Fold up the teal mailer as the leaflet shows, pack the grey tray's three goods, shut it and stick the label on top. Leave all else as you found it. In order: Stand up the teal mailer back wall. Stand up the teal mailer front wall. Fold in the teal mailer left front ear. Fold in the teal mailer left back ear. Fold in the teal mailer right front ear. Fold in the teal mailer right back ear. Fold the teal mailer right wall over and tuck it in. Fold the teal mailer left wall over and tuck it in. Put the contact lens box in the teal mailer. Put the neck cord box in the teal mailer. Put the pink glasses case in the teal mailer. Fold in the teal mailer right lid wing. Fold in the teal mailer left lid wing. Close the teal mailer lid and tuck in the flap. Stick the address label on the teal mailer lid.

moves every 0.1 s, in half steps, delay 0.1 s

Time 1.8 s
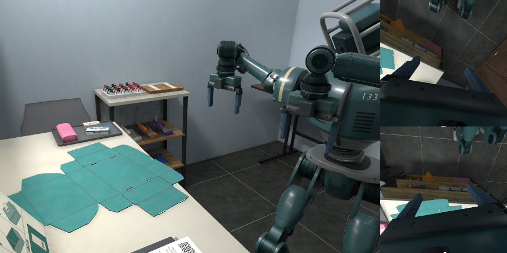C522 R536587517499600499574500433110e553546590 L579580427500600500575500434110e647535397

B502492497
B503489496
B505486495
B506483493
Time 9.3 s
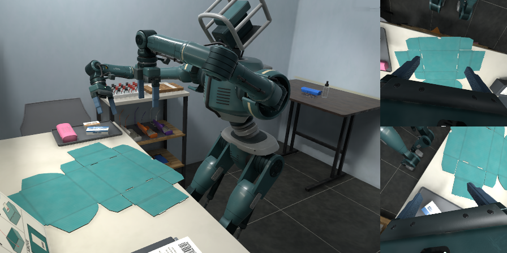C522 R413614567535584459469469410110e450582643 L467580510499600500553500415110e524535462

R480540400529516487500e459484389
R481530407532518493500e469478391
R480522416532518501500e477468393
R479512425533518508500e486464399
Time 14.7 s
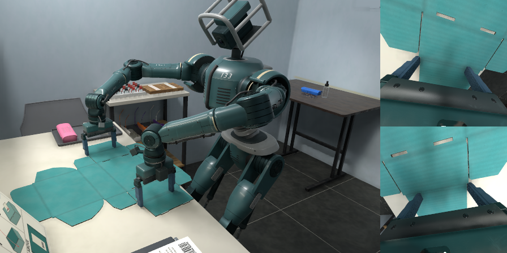C522 R414642536502600502422503437110e439569603 L481642453502600502576497565110e547560436

R562510544507508492500 L534508520506512490500e509502496
R565510543508510491500 L534508520507512492500
R565510543505510491500 L536508521506512494500
R565510543505510491500 L537508524504514493500
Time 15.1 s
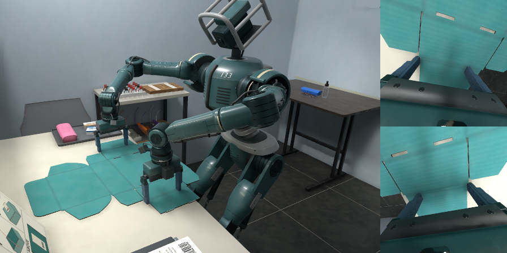C522 R427642544502600501417503444110e440567616 L486642457502600502582497558110e552559435

R560510540507510492500 L533508522504512493500
R541510529 L523508516504508493500
L514508508
R499512513 L508508495
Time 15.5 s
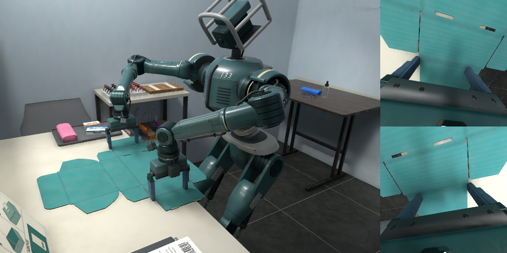C522 R435642550503600502415503448110e440567621 L490643459503600502585497552110e554559434

R486510515 L505508484
R485512514 L504510481
hold
L502510489
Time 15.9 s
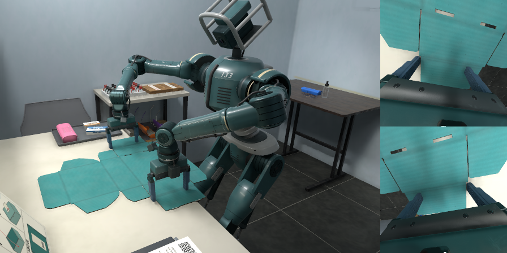C522 R434642551504600502416504446109e441567621 L490642458503600503586496550109e554560434

hold
R490508508 L502506489
R490486508 L502484489
R499462506502506497481 L499458490504492493500
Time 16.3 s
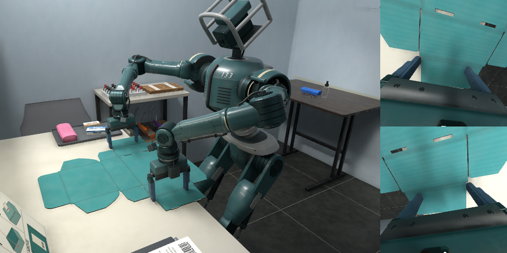C522 R433642551505600502416505447110e441567622 L491642457504600503586495550110e555559434

R537448492487504490500 L484438495525478489500
R575458484476502486463 L470438492548460482500
R592470478468502483500 L460444485559450479500
R596478476466502482461e516506547 L458448484562450478500
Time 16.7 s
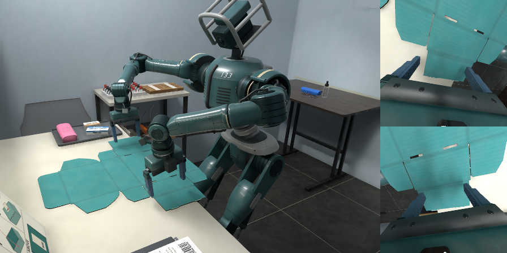C522 R440634550510599494415506448090e442565627 L487632456509597522577479561110e554559434

R599488478465502481500e517510545 L460456481562450481500
R599498478463502480460 L460468474562448481500
R599502478462502482467 L460476469561448480500
R600502476462502482460 L456476469561448480500
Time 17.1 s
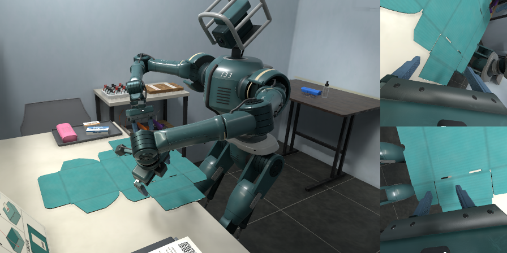C522 R461631546523592469415504448054e446568637 L479622451505576565547441566110e547567436

R602502477462502482465 L450480475560446482500
R596504480465502481464 L447490480556442484500
R579522484471500485500 L443496482556438484500
R554540488480500490500 L445498483553440485500
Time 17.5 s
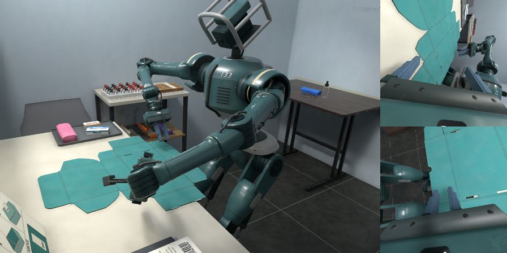C522 R482631541533578446414501448018e449574643 L469618446481542589515412545110e538579441

R527546493490500494500 L462504489534460490500
R508540498e496514491 L483506497514484497500
R500536500 L496508502
R497534501 L497512505
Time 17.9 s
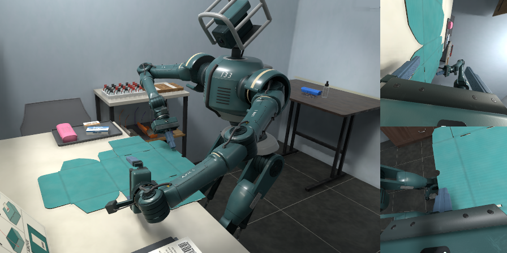C522 R489640540537571440414500448000e449580642 L461618443457520588499402522110e541587441

R496534500 L498510503
R494534499 L498510503498500499500
R497522498
R498508499
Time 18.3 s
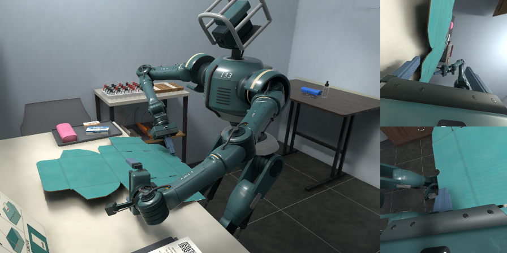C522 R488647540537571439414500448000e449582641 L460620444457521588499403522110e540588442

hold
hold
L489506531502502501500
L479510559502506501500
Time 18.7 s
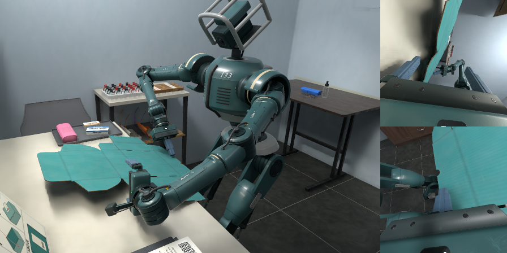C522 R488648539537571440414500448000e448583640 L460620444457521588499403523110e540588441

L474514575503508499500
L474514575504508500500e483504509
L474516575504508500500
R500496500 L476512567504508500500
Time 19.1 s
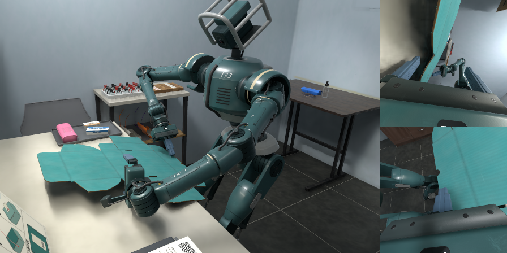C522 R488648539537571440414500448000e448583640 L455623458461519590500402520110e539589442

R502468501 L484508542503506499500
R503440499500502500511 L494502515
R490436482496510500500
R474450461489520498525
